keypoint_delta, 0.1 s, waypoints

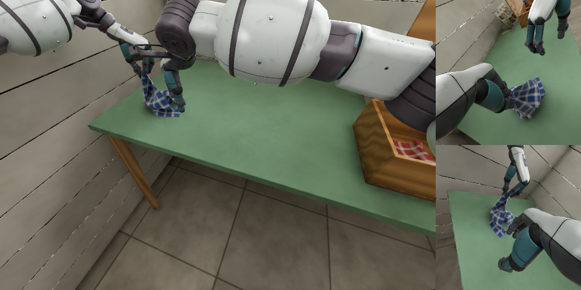R -130 307 504, 1 100 0, -36 0 93, 70, tips 22 13 153, 30 103 155, 6 103 155. L -293 302 688, 0 100 -1, -97 0 -23, 0, tips 21 -47 154, 31 -63 155, 6 -59 154. Base. Camera 442, 0 72 69, 100 0 0

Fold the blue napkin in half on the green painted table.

R500501499502499496498499505t500499500i500501499m500500500 L506468507500500498499500502t502482494i498512495m500503498 B500500500
